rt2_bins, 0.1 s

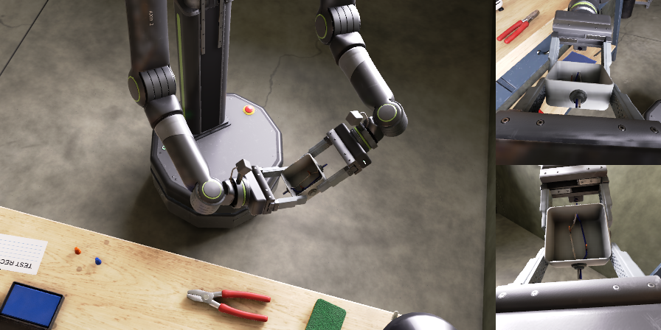R 540 -112 20, 24 95 -21, 95 -19 26, 84. L 544 -61 44, -3 -87 -50, -95 18 -26, 85. Camera 948 -561 1117, -40 30 -87, 51 86 7

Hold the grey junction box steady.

0 128 128 128 128 128 128 22 128 128 128 128 128 128 82
